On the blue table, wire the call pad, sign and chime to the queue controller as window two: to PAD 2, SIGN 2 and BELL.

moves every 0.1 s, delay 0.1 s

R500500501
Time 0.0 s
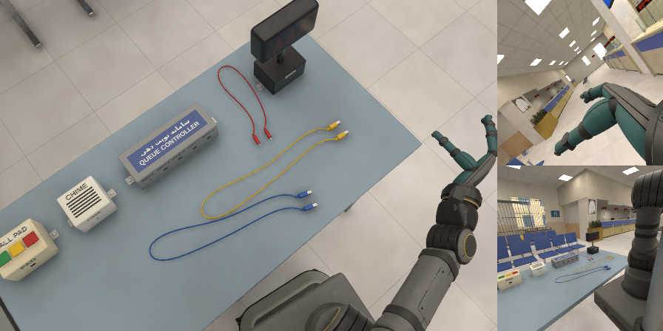C570 R600681329472501596596493528080t513490603i518589604m503590605e538674218

Rm500499500
Ri498500500m500484499
Ri496500500m500463488
Ri496500500m501453468
Ri497500500m502465463
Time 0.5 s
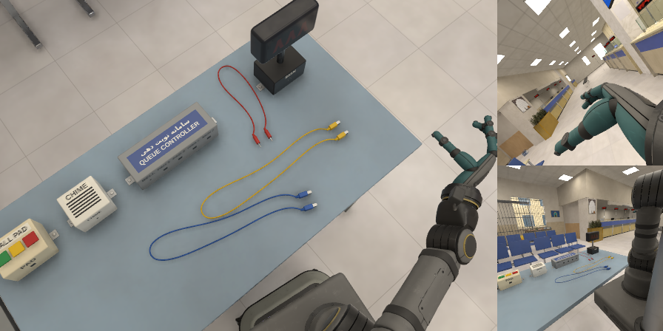C570 R600681329472501596596493528073t513490603i515589604m503562599e538674218

hold
hold
Rm500499494
Rm500500496
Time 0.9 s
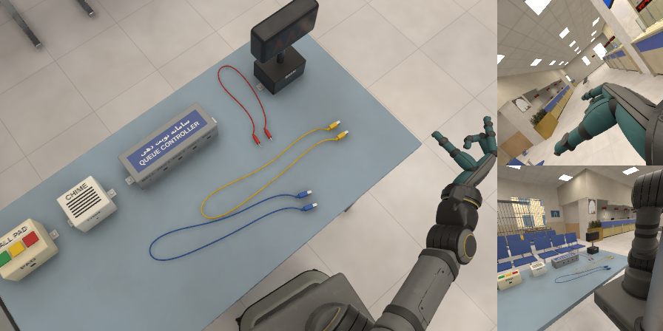C570 R600681329472501596596493528060t513489603i513589604m505536566e538674218

R497503503t500506501i500495501m500500497
R494507504t500511501i500489501
R493508505t500512501i500487501
Rt500512500i500487500
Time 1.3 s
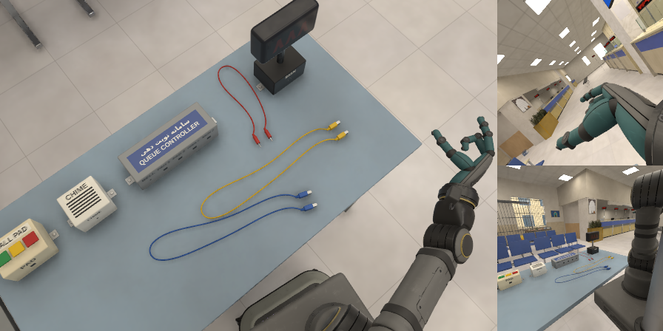C570 R598683330472501596596493528045t513499605i513578605m505536563e537674219

Rt500512500i500487500
Rt500512500i500488500
Rt500512500i500488500
Rt500510500i500493500
